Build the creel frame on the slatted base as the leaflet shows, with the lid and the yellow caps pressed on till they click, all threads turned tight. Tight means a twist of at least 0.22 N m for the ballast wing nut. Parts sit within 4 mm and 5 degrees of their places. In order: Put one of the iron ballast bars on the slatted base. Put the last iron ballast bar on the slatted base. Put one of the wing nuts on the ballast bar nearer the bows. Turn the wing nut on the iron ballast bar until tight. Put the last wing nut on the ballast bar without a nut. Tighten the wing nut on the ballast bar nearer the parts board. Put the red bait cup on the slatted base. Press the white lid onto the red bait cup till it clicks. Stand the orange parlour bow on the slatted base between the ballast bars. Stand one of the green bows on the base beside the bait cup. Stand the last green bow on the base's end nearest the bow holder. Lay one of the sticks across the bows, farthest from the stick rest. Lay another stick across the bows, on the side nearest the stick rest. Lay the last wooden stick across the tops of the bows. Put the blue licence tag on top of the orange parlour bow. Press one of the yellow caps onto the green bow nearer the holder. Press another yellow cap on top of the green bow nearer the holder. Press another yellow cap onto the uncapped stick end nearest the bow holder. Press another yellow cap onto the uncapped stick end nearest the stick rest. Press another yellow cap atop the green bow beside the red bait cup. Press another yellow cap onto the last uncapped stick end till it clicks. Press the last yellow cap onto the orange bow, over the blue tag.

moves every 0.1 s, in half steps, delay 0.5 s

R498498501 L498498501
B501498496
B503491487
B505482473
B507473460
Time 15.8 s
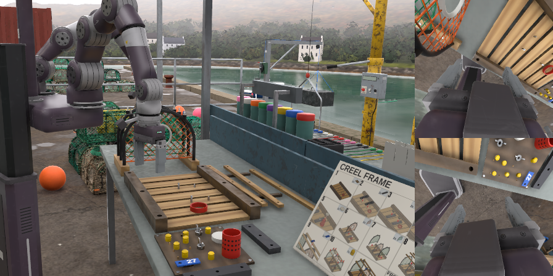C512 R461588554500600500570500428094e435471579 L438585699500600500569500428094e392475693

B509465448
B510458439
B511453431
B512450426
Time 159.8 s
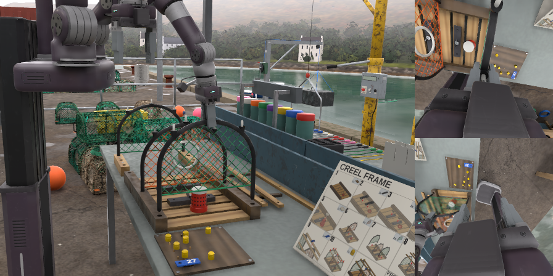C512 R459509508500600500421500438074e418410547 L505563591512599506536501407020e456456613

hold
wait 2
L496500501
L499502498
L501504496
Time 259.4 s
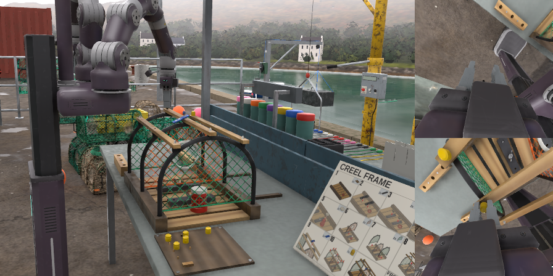C512 R460563705500600500490500400017e443459656 L348533748500600500564500423040e376435698

R501520497
R501522496
R502518493
R502512493
R501504496
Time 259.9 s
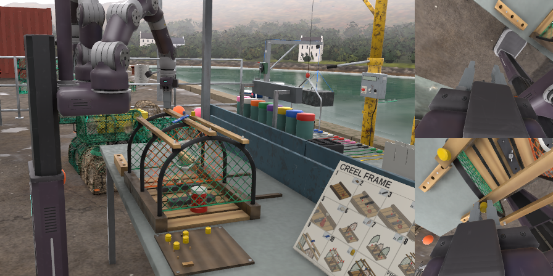C512 R460564705500600500491500400017e443460657 L348533748500600500564500423040e376435698

R501498496
R501496496500500500515
hold
hold
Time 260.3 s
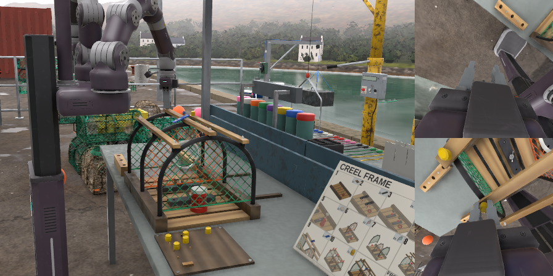C512 R460564705501600501491501400017e443460657 L348533748500600500564500423040e376435698

R499496498
hold
hold
hold
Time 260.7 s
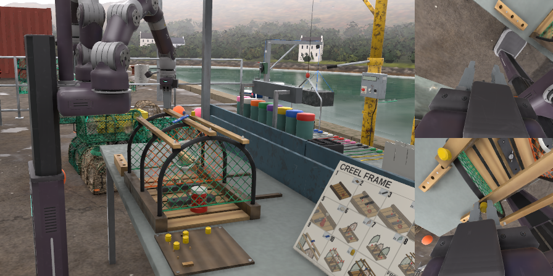C512 R460564705500600500491500400028e443459656 L348533748500600500564500423040e376435698

R501480497
R502460493500500500504
R503452467500504500500
R508456438498510501500
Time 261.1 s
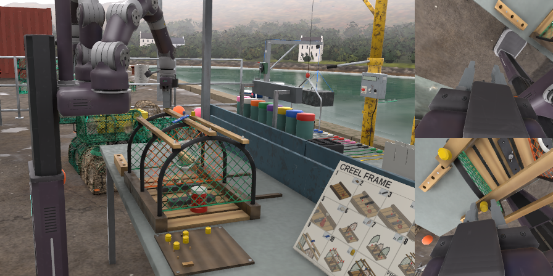C512 R460563705501600500491500400032e442459656 L348533748500600500564500423040e376435698

R512472407498516501500
R516488387500522500500
R516498376500524500500
R517500373498524501500
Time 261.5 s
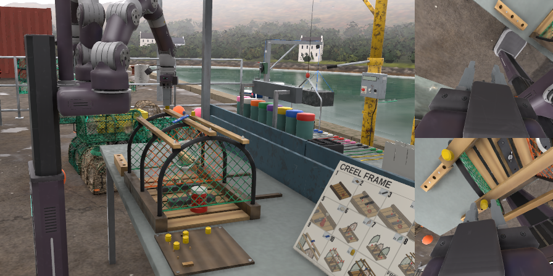C512 R460559705501600500491500400035e442457655 L348533748500600500564500423040e376435698

R516500374498524501500
R516498374498526501500
R516498374498524501500
R517500373496524499500
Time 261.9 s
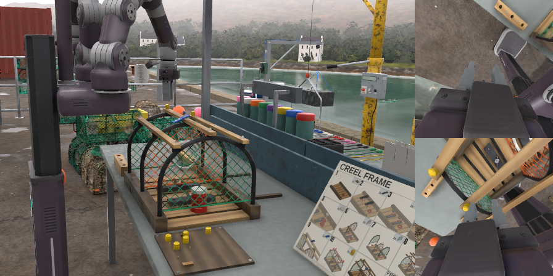C512 R462553687501600501480501402036e442447642 L348533748500600500564500423040e376435698

R518500375496524499500
R517500373498526501500
R516500376498526501500
R516500376497524499500
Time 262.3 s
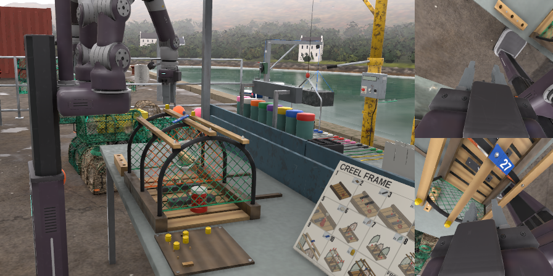C512 R466553661500600501463501407036e441441626 L348533748500600500564500423040e376435698

R518500375496524499500
R517500378496524499500
R516500376496526499500
R518500375496526499500
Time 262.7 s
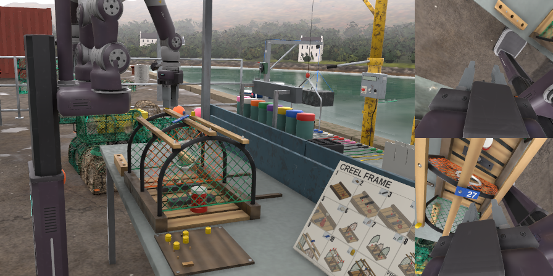C512 R470553635500600501447501415036e439437613 L348533748500600500564500423040e376435698

R519500373496524499500
R518500375496524501500
R518500375496524501500
R518500375496524499500
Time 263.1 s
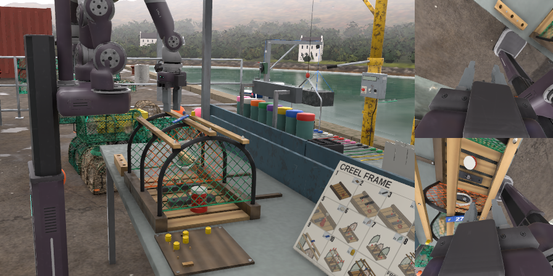C512 R473553609500600501433501426036e438436603 L348533748500600500564500423040e376435698

R518508375496524499500
R517518378496526501500
R514542389496526501500
R513570404497524499500
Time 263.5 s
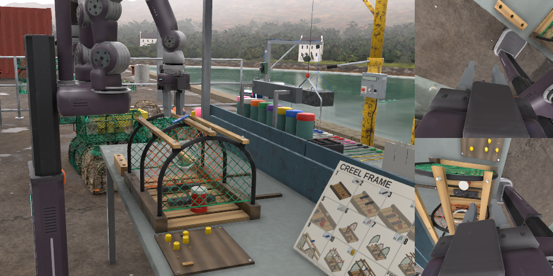C512 R477553583500600501420501439036e442437594 L348533748500600500564500423040e376435698

R510594431497524499500
R506612456496524499500
R502620476496524499500
R500622487497524499500
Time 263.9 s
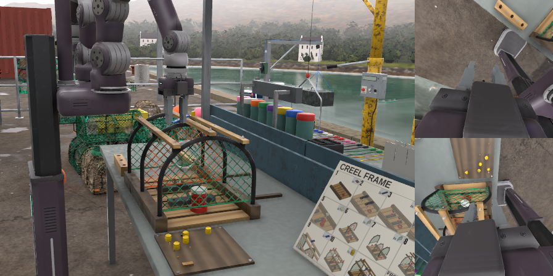C512 R480555557500600501411500455036e448441581 L348532748500600500564500423040e376435698

R501622491497526499500
R501622491497526499500
R499622492498524501500
R499620492498522501500
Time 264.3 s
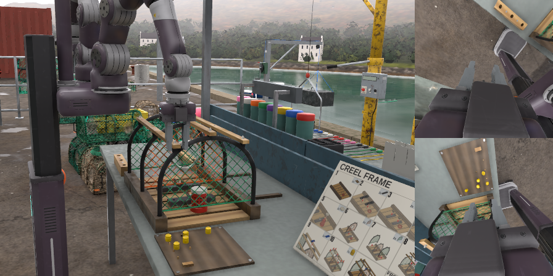C512 R482573541500600501404500471036e459455565 L348532747500600500564500423040e376435698

R500610494497518499500
R500592494499514496500
R499568496499510498500
R499548498497508499500
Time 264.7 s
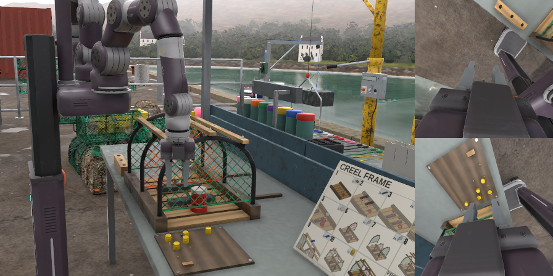C512 R483599538499600500401500489036e468476554 L348532748500600500564500423040e376435698

R500526500
hold
hold
R501498502500500500500
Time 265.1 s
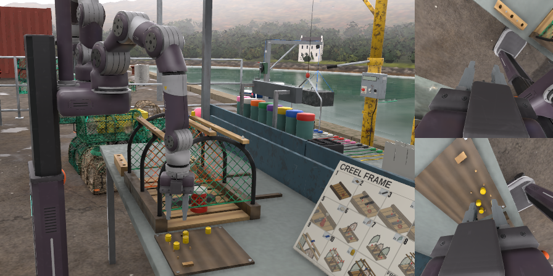C512 R483623536499600500400499503036e472498549 L348532747500600500564500423040e376435698

hold
hold
hold
hold
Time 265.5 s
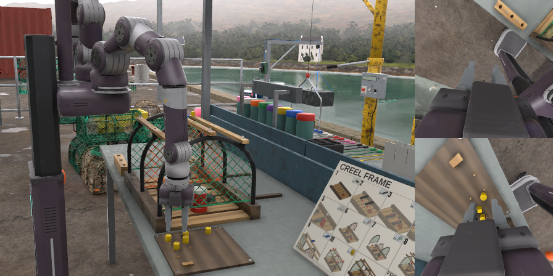C512 R483629536500600500400500506036e472504548 L348532747500600500564500423040e376435698

R499498503
hold
R499498503
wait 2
R500520500
R499540498
R499550498
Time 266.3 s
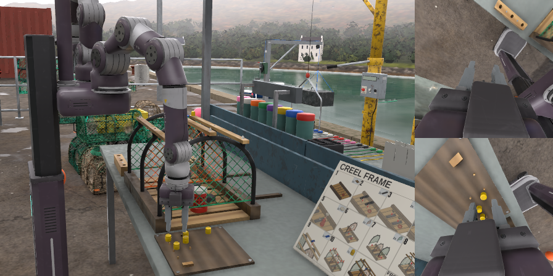C512 R483629536500600500400500506036e472504548 L348532747500600500564500423040e376435698

R502550499
R500538500
R501522502
R499510503
R501504502499500498464
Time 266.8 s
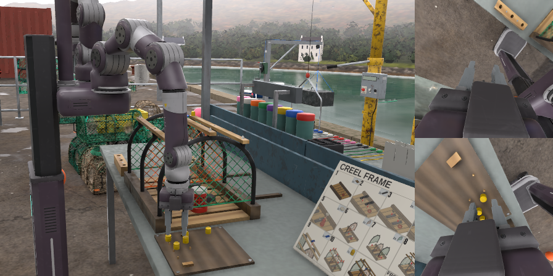C512 R483634536499600500400499506036e472508548 L348532748500600500564500423040e376435698

R500500500
hold
hold
hold
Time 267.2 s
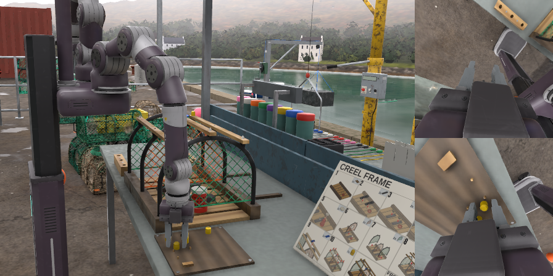C512 R483642536499600500400499506036e472517548 L348532747500600500564500423040e376435698

hold
R500480500
R501456502
R499428504503494501500
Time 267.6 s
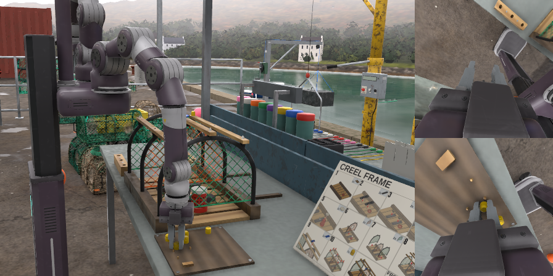C512 R483643536500600500400500506017e472518548 L348532747500600500564500423040e376435698

R498406505503486501500
R498386507500470500500
R499378511500454500500
R500384513503442501500
R498396511503436501500
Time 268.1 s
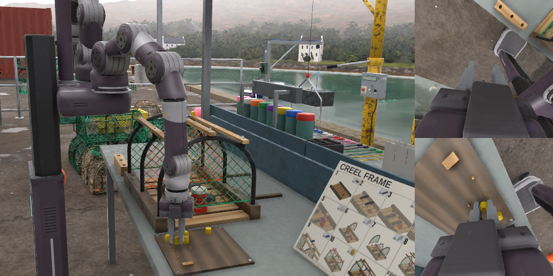C512 R483637536500600500400500506017e472513548 L348532747500600500564500423040e376435698

R499402509501434502500
R499406509501434502500
R499406509503434501500
R499406511503432501500
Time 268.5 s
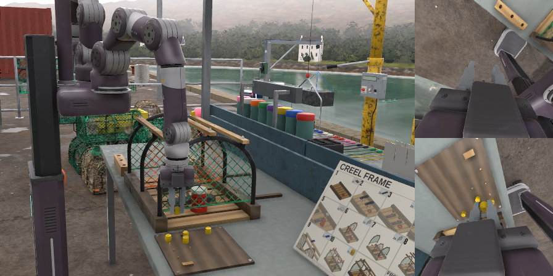C512 R483613537501600499402501480017e471491550 L348532747500600500564500423040e376435698

R498408518501432502500
R497410527500432500500
R494420542502434499500
R491430558503434501500
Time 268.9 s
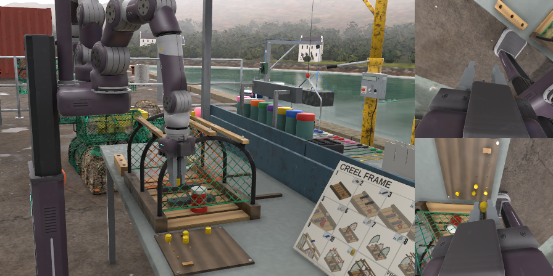C512 R482592539501600500423500437017e466472556 L348532747500600500564500423040e376435698

R488448574501432502500
R487464585503432501500
R487480591503432501500
R485492592502434499500
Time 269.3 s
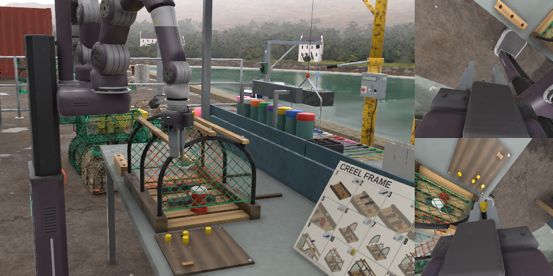C512 R482573544501600500462500407017e459456565 L348532747500600500564500423040e376435698

R485498592502434499500
R484498594502432499500
R484498594503432501500
R486500594503432501500
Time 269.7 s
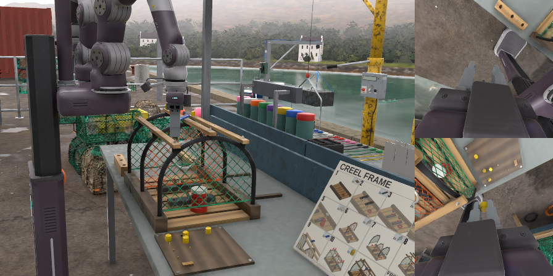C512 R479563560500600500510500401017e453446578 L348532748500600500564500423040e376435698

R485500592504434501500
R485498586504438499500
R491498554502460499500
R496500520
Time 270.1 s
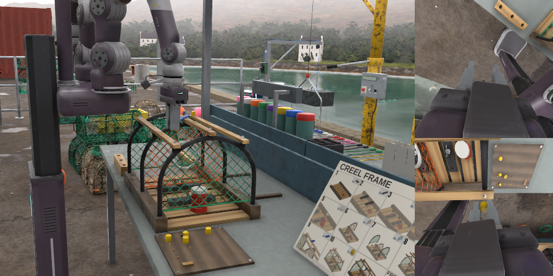C512 R476562580500600499557499418017e450442589 L348532748500600500564500423040e376435698

R501500504503498501500
R502500499
hold
hold
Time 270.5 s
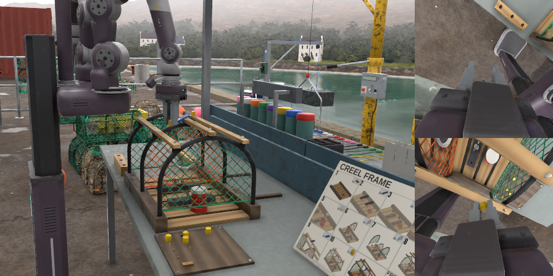C512 R473562598500600500587500451017e447441599 L348533748500600500564500423040e376435698

hold
R492502539499472498500
R482502576499444498500
R476502591500434500500
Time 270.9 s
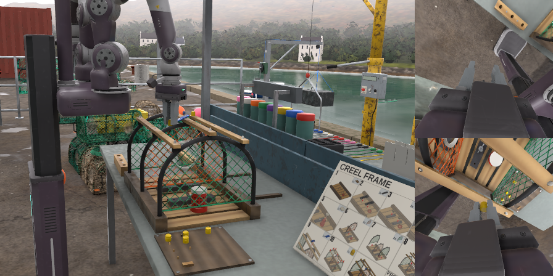C512 R473562599500600501588501453017e447441600 L348532748500600500564500423040e376435698

R473500592503434501500
R470500591503432501500
R467500588503432501500
R464500586503432501500
R462498585503434501500
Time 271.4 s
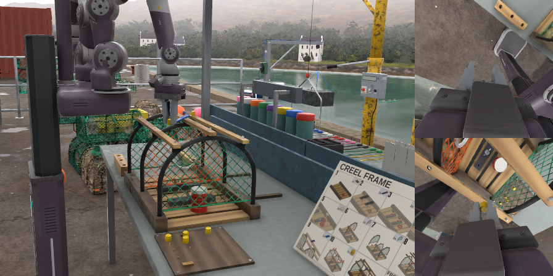C512 R471563607500600499596499471017e446441604 L348532748500600500564500423040e376435698

R460498586503434503500
R460500586503432503500
R459500584503432501500
R457500585503432501500
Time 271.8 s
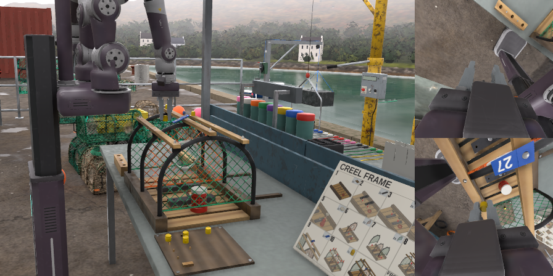C512 R465563626501600499598500520017e443441614 L348533748500600500564500423040e376435698

R457500583501434504500
R457500583501434504500
R459498584503432501500
R459500584503432501500
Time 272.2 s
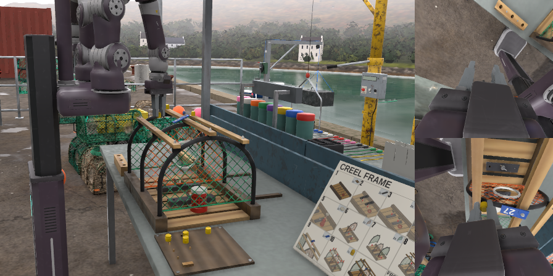C512 R457563645500600499577500564017e440442623 L348533748500600500564500423040e376435698

R459500584503432501500
R459500582501434502500
R460498580501436502500
R464502572503442501500
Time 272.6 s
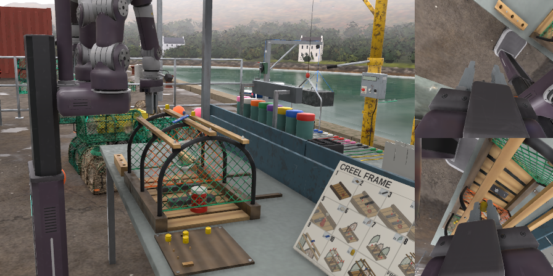C512 R448563662500600499538501593017e436444633 L348533748500600500564500423040e376435698

R474514553503460501500
R484526533503480501500
R493522517
R499512504
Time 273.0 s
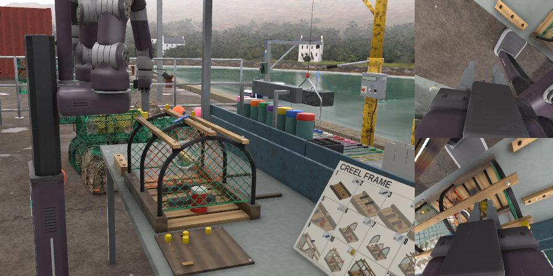C512 R439563681501600499489501599017e431448643 L348533748500600500564500423040e376435698

R501504497
hold
hold
hold
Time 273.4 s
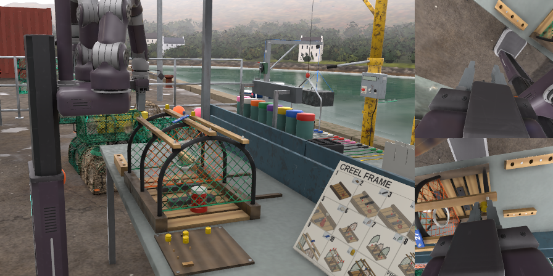C512 R433566693500600499460501592017e428453651 L348533748500600500564500423040e376435698

hold
hold
hold
R502500495
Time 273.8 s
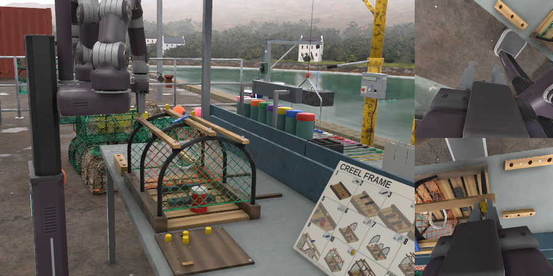C512 R433568693500600500460500591017e428455652 L348533748500600500564500423040e376435698

hold
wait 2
R500500500
R498502505501498502500
R496506508
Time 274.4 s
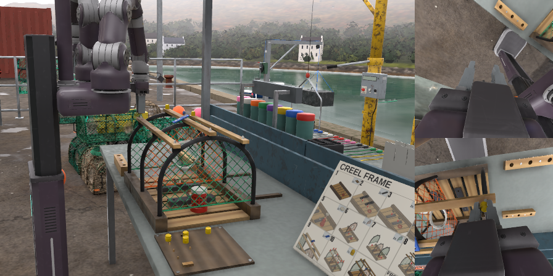C512 R433568693500600500460500591017e428455652 L348533748500600500564500423040e376435698

R499508503
R499510498
R501510497
R501510497
R501508497
